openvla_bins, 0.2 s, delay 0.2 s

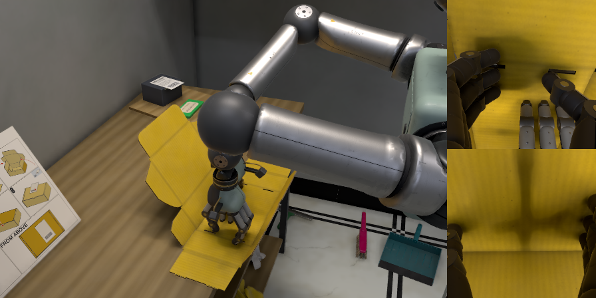R 23 141 1235, 1 84 54, -34 51 -79, 126, tips 0 -76 145, 23 74 146, 0 74 147, -23 74 147. L 9 206 1127, 3 84 54, -92 -19 35, 44, tips 0 32 145, 23 -30 146, 0 -31 147, -23 -31 147. Base. Camera 799, -2 -84 -54

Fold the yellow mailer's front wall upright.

129 125 128 128 128 128 250 128 128 128 128 127 128 128 128 128 128 128 128 128 128 128 128 128 128 91 128 128 128 128 128 128 128 128 128 128 128 128 128 128 128
